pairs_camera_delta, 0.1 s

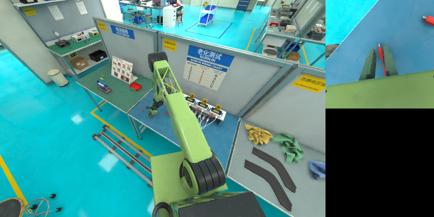R -157 96 1279, -45 71 55, -44 -71 55, 21. Base. Head -10 52. Camera 1088, 0 -62 -79

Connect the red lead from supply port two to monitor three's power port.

position x=+0 y=+6 z=+7 rotation rx=+0.1 ry=+0.0 rz=+0.1 | base forward=+0 left=+0 turn_left=+0.0
